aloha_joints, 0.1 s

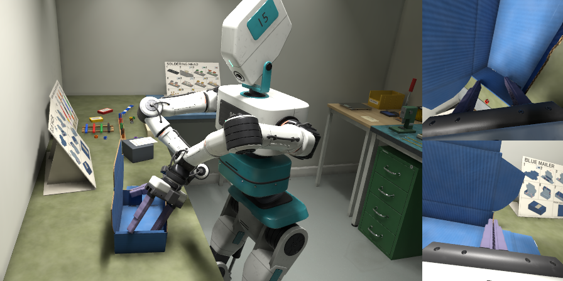R joints 89 5 -136 122 25 -116 150, 458 -139 877, 89 -31 -32, -33 -95 2, 2. L joints 109 19 -127 116 54 -69 26, 514 110 884, 61 12 -78, -78 -7 -62, 69. Torso joints 343. Base. Camera 819 1015 1564, -47 -80 -36, -87 48 6
[1.909, 0.332, -2.220, 2.023, 0.940, -1.202, 0.446, 0.54, 1.551, 0.085, -2.369, 2.128, 0.443, -2.028, 2.610, 0.02, 0.343, 0.000, 0.000, 0.000]

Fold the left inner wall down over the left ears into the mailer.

[1.885, 0.408, -2.222, 2.003, 0.964, -1.124, 0.285, 0.52, 1.545, 0.088, -2.363, 2.110, 0.476, -2.001, 2.586, 0.00, 0.341, 0.000, 0.000, 0.000]
